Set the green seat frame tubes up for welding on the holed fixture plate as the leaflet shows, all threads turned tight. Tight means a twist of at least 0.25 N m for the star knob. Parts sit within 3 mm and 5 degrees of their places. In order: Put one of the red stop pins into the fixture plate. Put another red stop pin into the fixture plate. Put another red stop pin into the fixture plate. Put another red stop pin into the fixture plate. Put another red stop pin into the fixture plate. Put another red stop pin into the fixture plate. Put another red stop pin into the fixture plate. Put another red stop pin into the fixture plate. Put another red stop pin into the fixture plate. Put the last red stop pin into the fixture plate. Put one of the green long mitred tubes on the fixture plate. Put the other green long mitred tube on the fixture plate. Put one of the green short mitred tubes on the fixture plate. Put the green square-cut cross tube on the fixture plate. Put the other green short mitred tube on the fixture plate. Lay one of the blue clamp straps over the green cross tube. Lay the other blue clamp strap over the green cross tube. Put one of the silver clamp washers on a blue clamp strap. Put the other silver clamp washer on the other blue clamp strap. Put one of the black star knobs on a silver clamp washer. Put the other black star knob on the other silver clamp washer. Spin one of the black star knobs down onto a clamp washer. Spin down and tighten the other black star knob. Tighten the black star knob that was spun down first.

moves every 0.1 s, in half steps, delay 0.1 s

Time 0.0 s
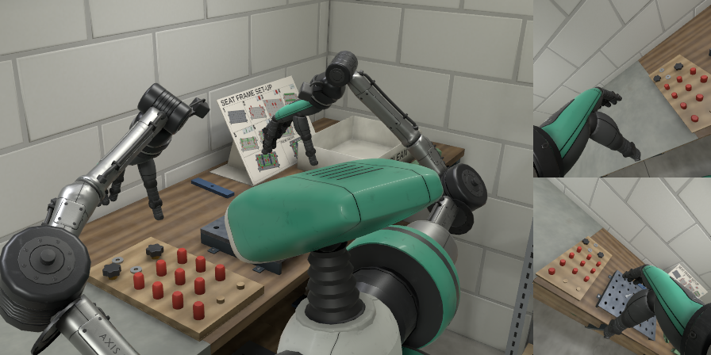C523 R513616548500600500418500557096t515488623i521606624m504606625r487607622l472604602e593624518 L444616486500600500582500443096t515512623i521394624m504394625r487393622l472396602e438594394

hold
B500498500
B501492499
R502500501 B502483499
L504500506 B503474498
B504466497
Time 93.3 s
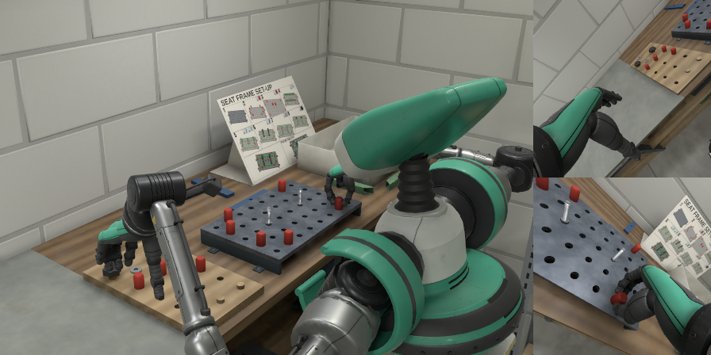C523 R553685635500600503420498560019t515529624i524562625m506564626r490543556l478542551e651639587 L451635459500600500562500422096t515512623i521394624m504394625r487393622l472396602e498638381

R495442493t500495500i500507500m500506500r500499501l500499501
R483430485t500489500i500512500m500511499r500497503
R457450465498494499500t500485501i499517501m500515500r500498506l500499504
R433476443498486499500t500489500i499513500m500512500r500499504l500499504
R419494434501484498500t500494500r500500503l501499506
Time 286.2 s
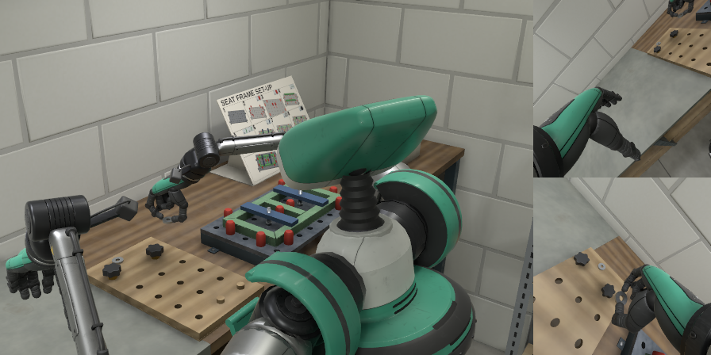C523 R444670573500600500409500541012t517527608i518564608m506544564r490541557l479540552e548620582 L424635439500600500563500423096t515512623i521394624m504394625r487393622l472396602e473636361

R589500557498510499500
R589502557498508499500r500501499l500501499
R589502557501508498500
R589502557501510498500
R589500557500510500500r500502499
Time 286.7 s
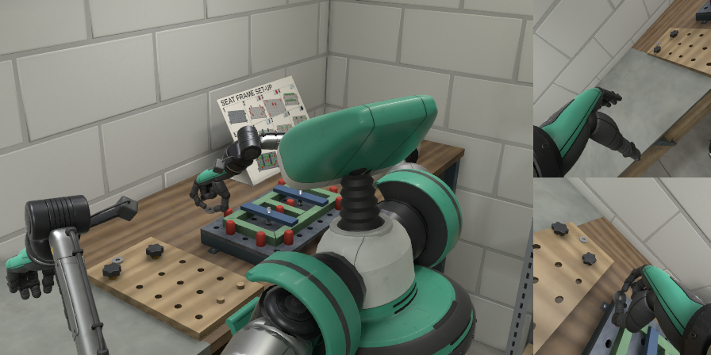C523 R468670589500600500413500549013t518527607i518564608m506545563r490542556l478541551e573623587 L424635439500600500563500423096t515512623i521394624m504394625r487393622l472396602e473636361

R589500556498510499500
R587500555499510497500
R585502556501510498500
R584506554500512500500
R572516546
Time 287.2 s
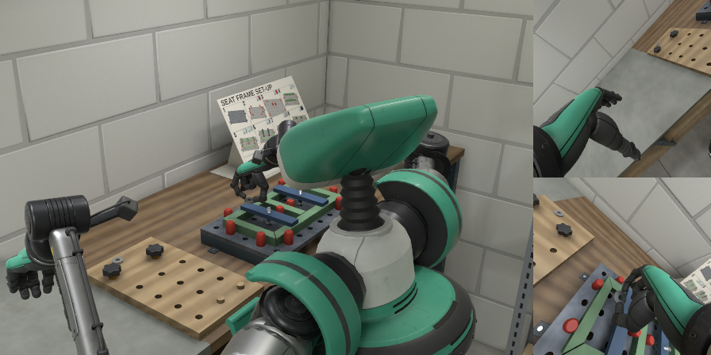C523 R492670604500600500418500557013t518527607i518564608m506545563r490543555l478541551e596629584 L424635438500600500563500423096t515512623i521394624m504394625r487393622l472396602e473636361

R552526533
R529526520
R512522508501502498500
R501512503
R500506500
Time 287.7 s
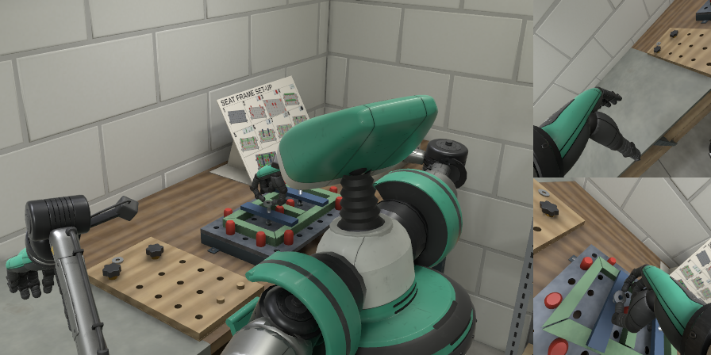C523 R503676610500600500420500559013t518527607i518564608m506545563r490543555l478541551e606633580 L424635439500600500563500423096t515512623i521394624m504394625r487393622l472396602e473636361

hold
R500502500
R500502500
hold
hold
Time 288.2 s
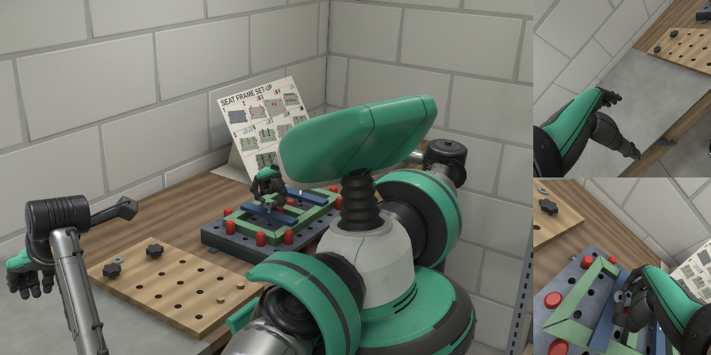C523 R502677610501600500420500560012t518527607i518564608m506545563r490543555l478541551e606633580 L424635439500600500563500423096t515512623i521394624m504394625r487393622l472396602e473636361

hold
R503502505495500503500
R503504509491500503500
hold
hold
hold
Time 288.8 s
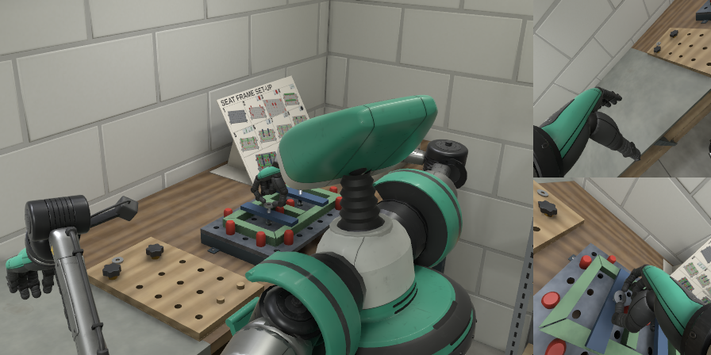C523 R503678611499600496420502560012t518527607i518564608m506545563r490543555l478541551e606633580 L424635439500600500563500423096t515512623i521394624m504394625r487393622l472396602e473636361

hold
R500502500
R499504502
R499506502
hold
R500502500
